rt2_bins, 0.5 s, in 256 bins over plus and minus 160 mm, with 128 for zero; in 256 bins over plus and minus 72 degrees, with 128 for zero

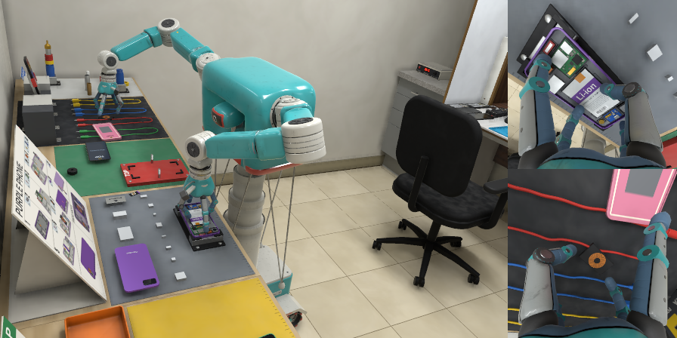R 381 -561 36, 5 7 -100, 80 -60 0, 62, tips 0 -38 123, 92 0 112, 0 38 123, -92 0 112. L 364 301 38, 1 0 -100, 99 -12 1, 37, tips 0 24 122, 76 0 122, 0 -26 121, -76 0 121. Base. Camera 833 1233 740, -50 -73 -46, -85 52 11

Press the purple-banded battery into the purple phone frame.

0 128 128 128 128 128 128 129 128 128 128 128 128 128 128 128 128 128 128 128 128 128 134 128 128 128 212 128 132 129 132 128 126 128 124 129 125 128 126 128 128 128
